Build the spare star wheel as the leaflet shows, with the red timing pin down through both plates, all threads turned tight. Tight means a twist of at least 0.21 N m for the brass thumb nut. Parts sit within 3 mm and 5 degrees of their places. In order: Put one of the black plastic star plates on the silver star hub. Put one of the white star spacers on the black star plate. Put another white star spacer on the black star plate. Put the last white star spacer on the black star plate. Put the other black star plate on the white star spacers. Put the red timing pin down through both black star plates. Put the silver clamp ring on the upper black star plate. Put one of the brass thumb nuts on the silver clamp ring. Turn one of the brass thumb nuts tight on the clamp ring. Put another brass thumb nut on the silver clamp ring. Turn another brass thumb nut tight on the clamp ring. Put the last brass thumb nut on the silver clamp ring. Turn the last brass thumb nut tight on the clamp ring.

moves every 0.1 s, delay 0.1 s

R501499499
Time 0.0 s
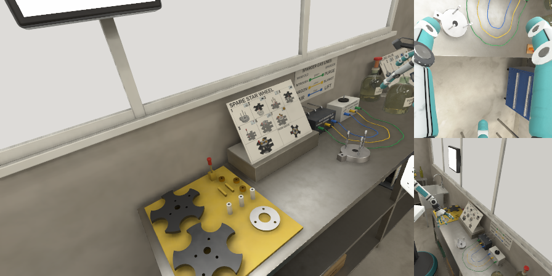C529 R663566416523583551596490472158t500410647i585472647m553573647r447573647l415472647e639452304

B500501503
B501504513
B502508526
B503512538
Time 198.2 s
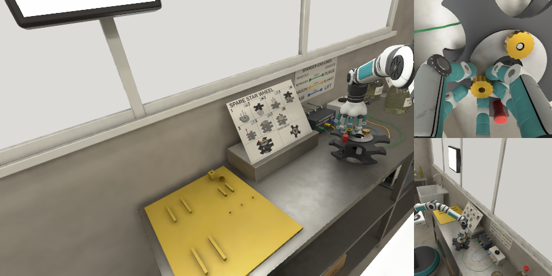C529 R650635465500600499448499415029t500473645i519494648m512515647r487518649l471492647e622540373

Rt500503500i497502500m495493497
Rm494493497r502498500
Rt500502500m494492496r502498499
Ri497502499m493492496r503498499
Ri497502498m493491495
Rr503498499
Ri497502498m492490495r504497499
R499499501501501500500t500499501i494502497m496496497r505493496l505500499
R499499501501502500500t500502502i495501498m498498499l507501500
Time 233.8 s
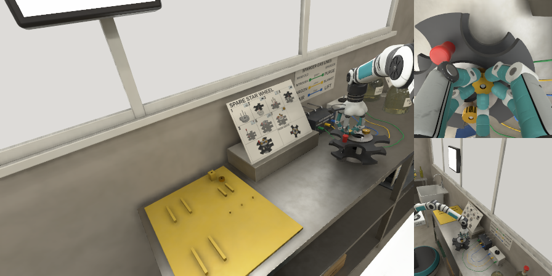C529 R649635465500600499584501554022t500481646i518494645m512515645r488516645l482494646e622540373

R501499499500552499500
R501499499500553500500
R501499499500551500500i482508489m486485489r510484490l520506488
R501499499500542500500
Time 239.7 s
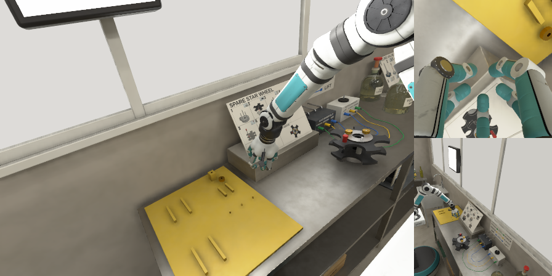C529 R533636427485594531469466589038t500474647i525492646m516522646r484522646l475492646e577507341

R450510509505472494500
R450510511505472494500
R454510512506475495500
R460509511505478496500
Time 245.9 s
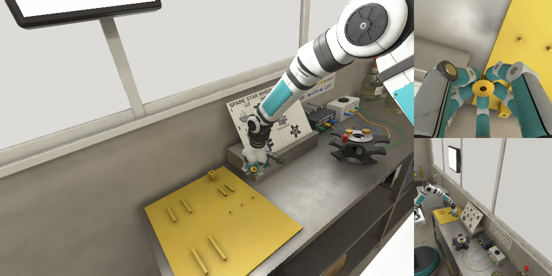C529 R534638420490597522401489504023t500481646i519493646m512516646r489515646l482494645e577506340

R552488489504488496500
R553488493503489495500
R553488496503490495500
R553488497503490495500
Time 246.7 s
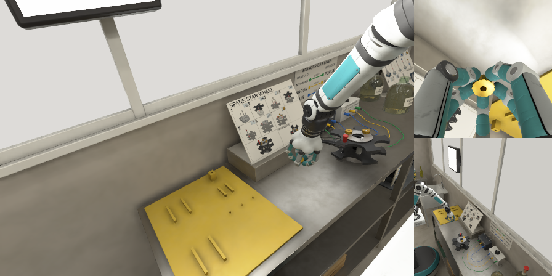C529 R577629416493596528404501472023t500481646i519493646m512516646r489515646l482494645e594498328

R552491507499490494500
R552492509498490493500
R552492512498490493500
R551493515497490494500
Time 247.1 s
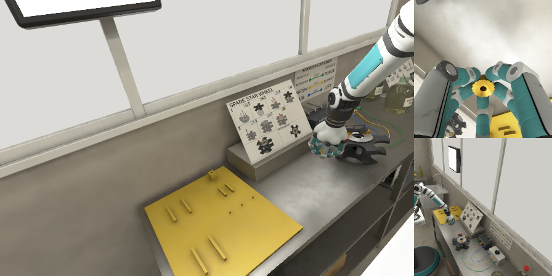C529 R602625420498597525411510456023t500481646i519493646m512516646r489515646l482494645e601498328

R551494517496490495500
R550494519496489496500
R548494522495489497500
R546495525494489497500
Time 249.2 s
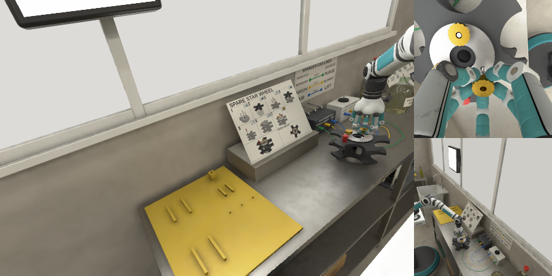C529 R654626449500600500440500420023t500481646i519494645m512516646r488515646l482494645e622523361

R500498498
Rt500510495i487505493m493489493r509490493
R500499498500499500500
R500501498
R500503498
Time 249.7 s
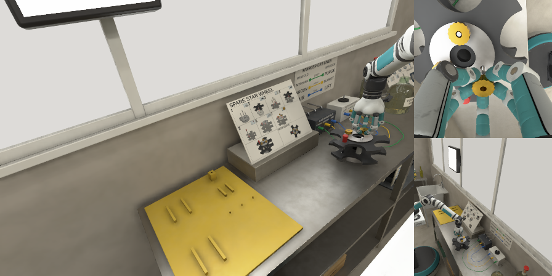C529 R654626449500600500440500420023t500481646i519494646m512516646r489515646l482494645e622523361

R500504498
R500504498
R499504498
R499504498
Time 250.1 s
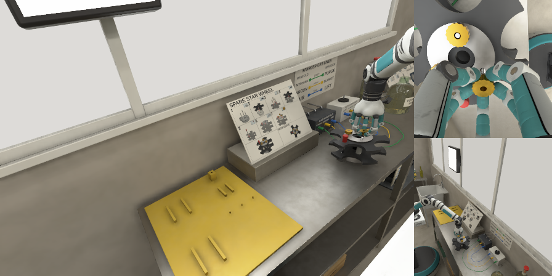C529 R654629449500600500440499420023t500481646i519494646m512516646r489515646l482494645e623524361

R500503498
R500503498
R500503498
R499504498
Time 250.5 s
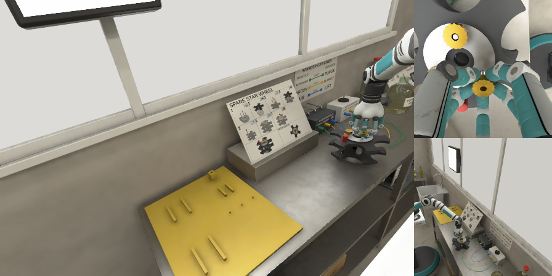C529 R654631448500600499440499420023t500481646i519494646m512516646r489515646l482494645e623525362

R500504499
R500504499
R500504498i486505493m493489494l512504493
R500503498
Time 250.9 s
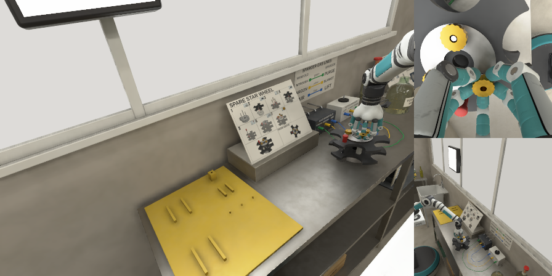C529 R654633449500600499440499420023t500481646i519494646m512516646r489515646l482494645e623526363

R500503498
R500503498
hold
hold
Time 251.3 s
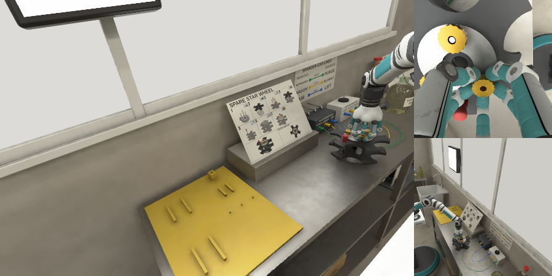C529 R654635449500600500440500420023t500481646i519493646m512516646r489515646l482494645e623526363

R500501498500511500500
R500501498500525500500
R500500498500539500500
R500500498500548500500
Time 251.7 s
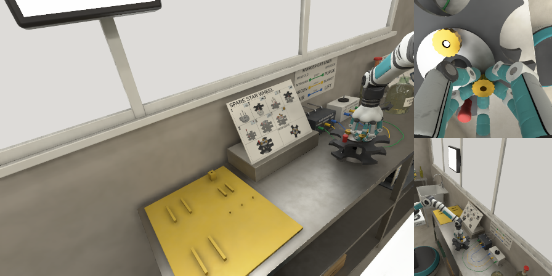C529 R654635449500600500428500431023t500481646i519493646m512515646r489516646l482494645e623526363

R500501498500553499500
R500500498500554499500
R500500498500554500500
R500500498500554500500
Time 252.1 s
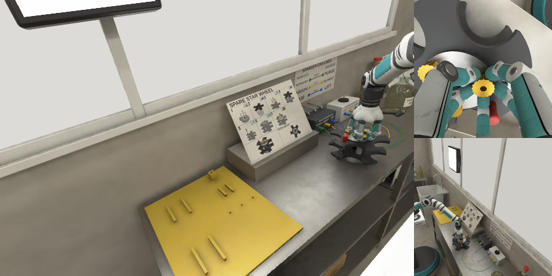C529 R654635449500600500400500499023t500481646i519493646m512515646r489516646l482494645e623526363

R499500498500553500500i486507492m492490493r507489493l512502494
R499500498500553500500
R499500498500554500500
R499500498500554500500
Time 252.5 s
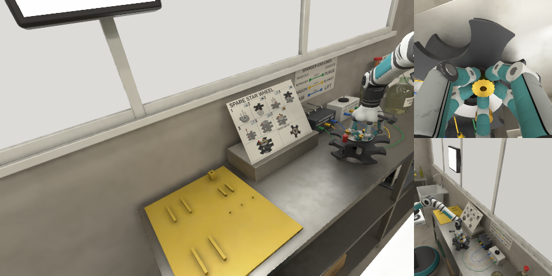C529 R654635449500600500437500578023t500481646i519494646m512516646r489515646l482494645e623526363

R499500498500553500500
R499500498500553500500
R499500498500554500500
R499500498500554501500
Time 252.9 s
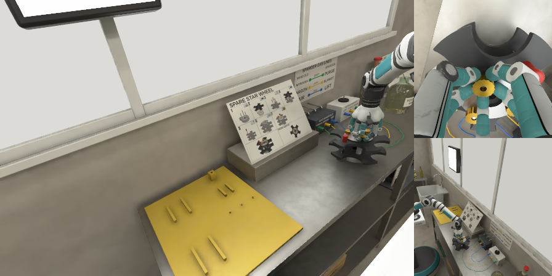C529 R654635449500600500502500600023t500481646i519494646m512516646r489515646l482494645e623526363

R499500498500553501500
R499500499500553500500
R499500499499554500500
R499500499500554500500
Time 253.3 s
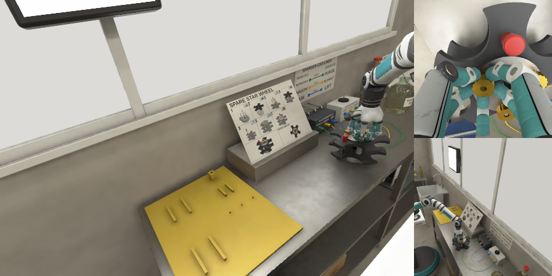C529 R654635448500600500573500568023t500481646i519494646m512516646r489515646l482494645e623526363

R500500499500553500500
R500500498500553500500
R500500499500554500500
R500500499500554500500
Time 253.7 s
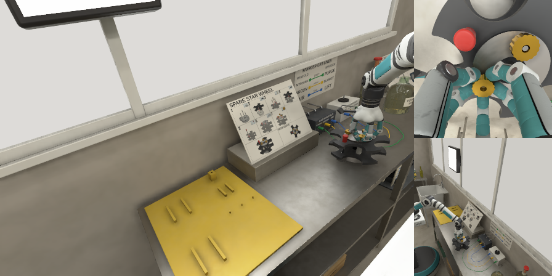C529 R654635448500600500599500485023t500481646i519494646m512516646r489515645l482494645e623526363

R500499499500553500500
R500499498501553500500
R500500498501553500500
R500499498500553500500
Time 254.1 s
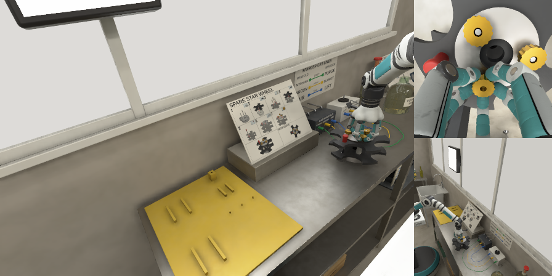C529 R654635449500600500566500425023t500481646i519494646m512516646r489515645l482494645e623526363

R500499499500554500500
R500500498500550500500m492490494r507490494
R500499498500531500500
R500499498500511500500
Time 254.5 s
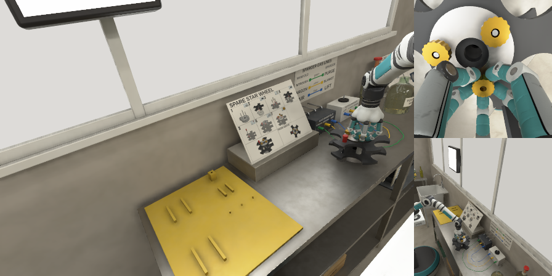C529 R654635449500600500495500400023t500481646i519494646m512516645r489515645l482494645e623526363

hold
hold
R500500498500498500500t500505497i492503496m496495497r504495497l506502497
R500500498500497500500t500501500i499500500m500499500r501500500l501500500
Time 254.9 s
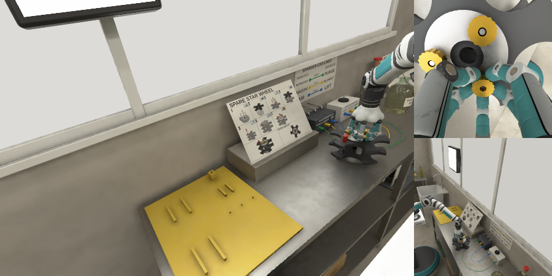C529 R654635449500600500484500401023t500481646i519494646m512516646r488515645l482494645e623526363

R500499498500495500500t500499500i501500500m501500500r500501500l499500500
R500500498500491500500i501500500m501501500r500501500
R500500499500478500500t500499500r500501500l499500500
R500500499500465500500i501500500m501501500r500501500
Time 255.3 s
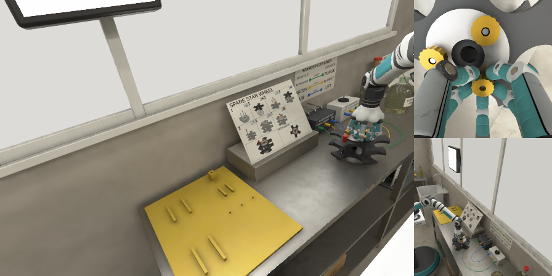C529 R654635448500600500496500400026t500479646i520493646m512517646r487517646l480493646e623526363

R499499498500455500500t500496500i504498500m503504500r498503500l497499500
R499498498500450500500t500496499i505498499r498504499l496499499
R499498499500448500500m502502500r498503499
R500498499501447500500t500498500i502499500m501501500r499502500l498500500
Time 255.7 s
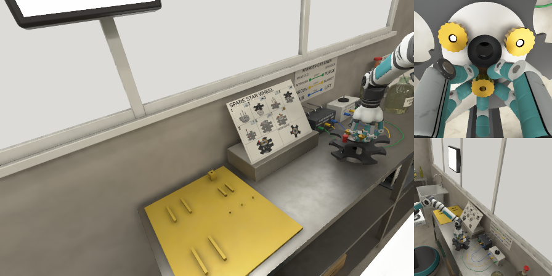C529 R654635448500600499560500420033t500475646i524492646m515520646r486519646l477492645e623526363

R500499499501447500500l498500501
R500499499500448500500m501501501r499501501
R500499499500448500500i500500501
R500499499500447500500
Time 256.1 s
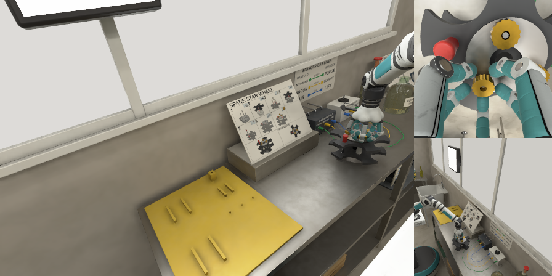C529 R654635448500600500597500476036t500474646i525491646m515521646r485521646l475492646e623526363

R500498498500447500500
R499498498500447500500
R499498499501448500500
R500499499500448500500
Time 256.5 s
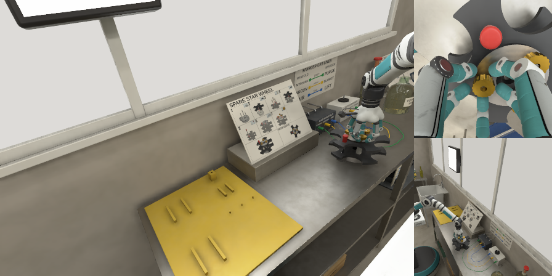C529 R654635448500600500585500553037t500473646i525491647m516521647r484521646l475492646e623526363

R500499498500447500500
R500499498500447500500
R500498498500448500500
R499498499500448500500
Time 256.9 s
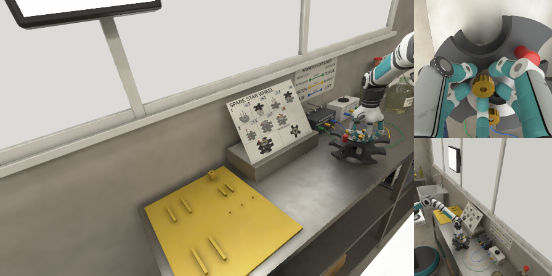C529 R654635448500600500523500597037t500473646i525491647m516521647r484521646l475492646e623526363

R499498499500447500500
R500499499500447500500
R500499498500448500500
R500499498500448500500
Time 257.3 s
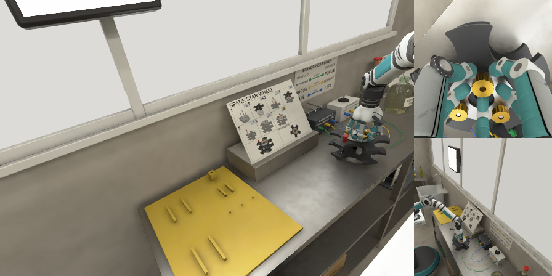C529 R654635449500600500447500585037t500473646i525491647m516521647r484521646l475492646e623526363

R499498498500447500500
R499498499500447500500
R500498499500448500500
R500499499500448500500
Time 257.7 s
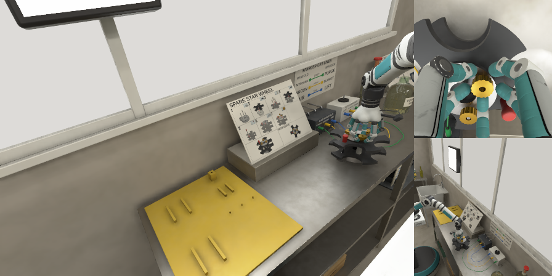C529 R654635448500600500403500522037t500473646i525491647m516521647r484521646l475492646e623526363

R500499498501447500500
R499498498501447501500
R500498498500448500500
R500499499500451500500
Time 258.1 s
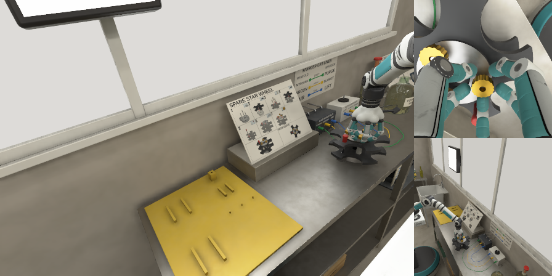C529 R654635448500600500415500447037t500473646i525491647m516521647r484521646l475492646e623526363

R499499499500469500500
hold
hold
hold
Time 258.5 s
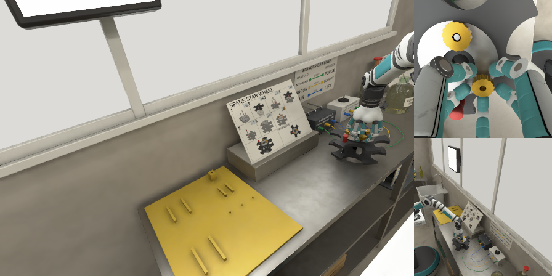C529 R654635448500600500448500414037t500473646i525491647m516521647r484521646l475492646e623526363

R500499499500501500500t500502501i496502500m497497500r502498501l502501501
R500499499500503500500t500504501i495502500m497496500r503497501l504501501
R500499498500505500500t500504500i495502500m497496500l504502500
R500498498501509500500i498501499m499498499r502498499
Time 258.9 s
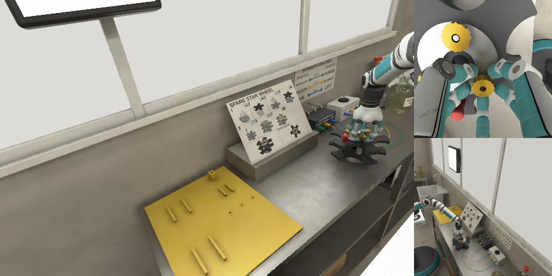C529 R654635449500600499445499417031t500477647i521493647m513518647r486519647l478492647e623526363

R500498498501521500500t500509496i488504494m493490494r508490494l512504494
R500498499500534500500t500501500i498501500m499499500r501498500l502500500
R499499499500544500500t500504498i494502497m496495497r504495497l506502497
R499499499500550500500t500513493i482506489m489485490r511484489l519505489
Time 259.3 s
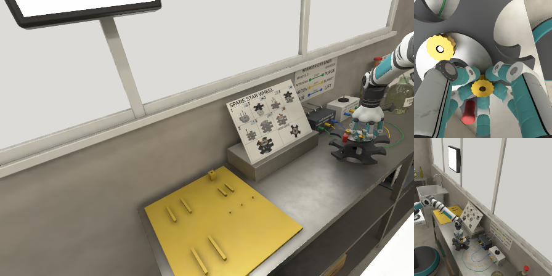C529 R654635449500600500418500442025t500479646i519494646m512516646r488517646l480494646e623526363

R500499498500552500500t500522487i470510478m481475479r518474478l530509479
R500498499500553500500t500521487m482477480r517475480
R500498499500553500500i472510480
R500498498500553500500t500519488i473509481m483478481r515477481l527507481
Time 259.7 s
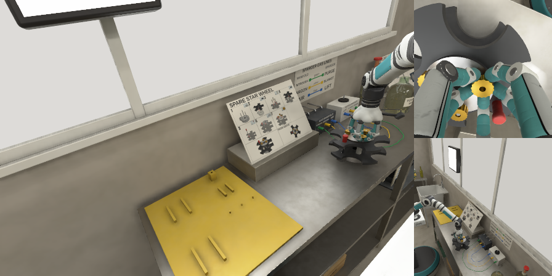C529 R654635449500600500401500516022t500481645i518494645m511515645r490516645l482495645e623526363

R500498498500553500500t500518489i474509482m484479482r515477482l527507482
R500498498500552500500
R500498498500552500500
R500498498500553500500
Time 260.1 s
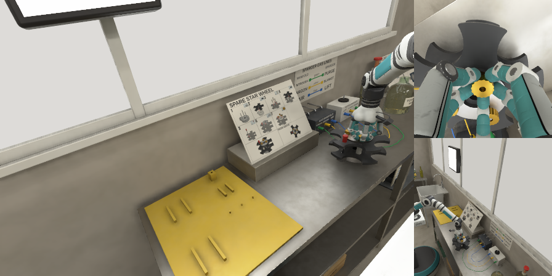C529 R654635449500600500441500581022t500481645i518494645m511515645r489516645l481495645e623526363

R500498498500553500500
R500498498500553500500
R500498498500553500500
R500498498500552500500
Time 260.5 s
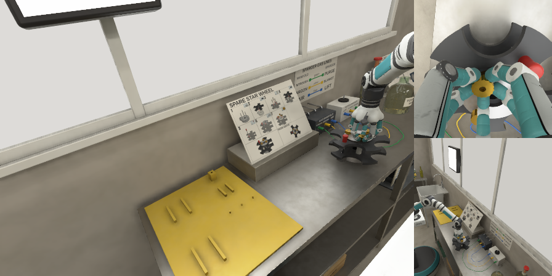C529 R654635449500600500517500599022t500481645i518494645m511515645r489516645l482495645e623526363

R500497498500552500500
R500497498500553500500
R500498498500553500500
R500497498500553500500
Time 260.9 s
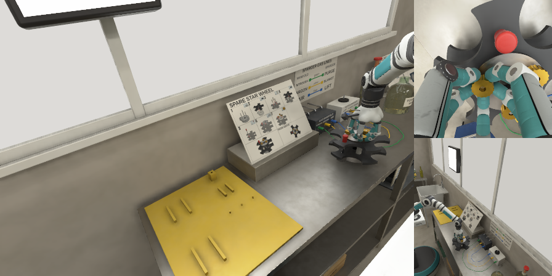C529 R654635449500600500582500558022t500481645i518494645m511515645r489516645l482494645e623526363

R500497498500552500500
R500497498500552500500
R499497498500553500500
R499497498500553500500
